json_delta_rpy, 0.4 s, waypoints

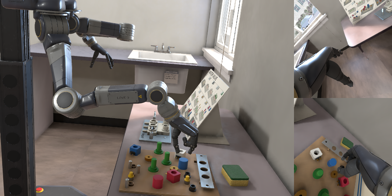R 573 -431 89, 0 0 -100, 100 -9 0, 15, tips 15 25 124, 15 68 126, 6 43 74, -10 40 66, -21 39 60. L 245 438 205, 0 0 -100, -100 0 0, 96, tips 15 12 123, 21 -106 124, 4 -106 125, -13 -107 122, -28 -104 102. Base. Camera 305 -1387 556, 12 95 -28, 99 -10 8

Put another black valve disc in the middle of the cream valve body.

{"right": {"position": {"x": 10.4, "y": -46.1, "z": -38.8}, "rotation": {"roll": -0.5, "pitch": -0.1, "yaw": -2.5}, "thumb": {"thumb_x": 0.1, "thumb_y": -0.2, "thumb_z": 0.0}, "index": {"index_x": -0.1, "index_y": -0.2, "index_z": 0.0}, "middle": {"middle_x": 0.4, "middle_y": 0.2, "middle_z": 0.2}, "ring": {"ring_x": 0.0, "ring_y": 0.1, "ring_z": -0.5}, "little": {"little_x": 0.3, "little_y": -0.1, "little_z": -0.1}}, "left": {"position": {"x": 0.0, "y": 0.2, "z": -0.6}, "rotation": {"roll": 0.0, "pitch": -0.1, "yaw": 0.0}}, "base": {"forward": 0.0, "left": -0.4, "turn_left": 0.0}}
